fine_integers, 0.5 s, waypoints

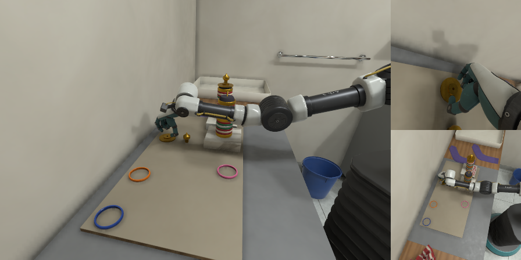R 685 -524 30, 0 0 -100, 64 -77 0, 30, tips 16 14 110, 16 76 108, 6 43 74, -10 40 66, -21 39 60. Base. Camera 733 240 438, -20 -87 -45, -98 21 2
68516,-52421,2991,-29541,-10652,30,3036,1625,1438,11019,1617,7608,10766,609,4341,7446,-992,4041,6572,-2145,3900,5956,0,0,0

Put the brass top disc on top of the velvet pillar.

68523,-52423,1151,-29552,-10655,24,2142,1637,2054,10654,1694,6780,10747,609,4340,7341,-990,4036,6582,-2132,3951,5927,-2,-8,-1
